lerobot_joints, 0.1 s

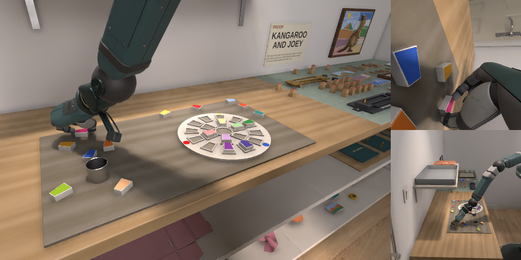R joints -27 94 52 -21 -55, 721 323 24, 63 -23 -75, 37 93 2, 15, tips 15 25 124, 15 68 125, 6 43 74. Torso joints 860. Base. Camera 134 352 318, 74 -46 -48, -51 -86 4
{"j1.pos": -27.5, "j2.pos": 94.3, "j3.pos": 51.8, "j4.pos": -20.6, "j5.pos": -54.9, "grip.pos": 16, "thumb_x.pos": 14.8, "thumb_y.pos": 25.4, "thumb_z.pos": 124.5, "index_x.pos": 15.0, "index_y.pos": 68.4, "index_z.pos": 125.5, "middle_x.pos": 6.5, "middle_y.pos": 43.3, "middle_z.pos": 74.1, "t1.pos": 859.5, "forward.pos": 0.0, "left.pos": 0.0, "turn_left.pos": 0.0}

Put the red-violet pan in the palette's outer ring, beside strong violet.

{"j1.pos": -27.1, "j2.pos": 94.1, "j3.pos": 48.2, "j4.pos": -11.7, "j5.pos": -45.6, "grip.pos": 0, "thumb_x.pos": 15.9, "thumb_y.pos": 30.5, "thumb_z.pos": 123.4, "index_x.pos": 16.0, "index_y.pos": 63.2, "index_z.pos": 124.4, "middle_x.pos": 6.5, "middle_y.pos": 43.3, "middle_z.pos": 71.1, "t1.pos": 859.5, "forward.pos": -0.2, "left.pos": 0.0, "turn_left.pos": 0.0}
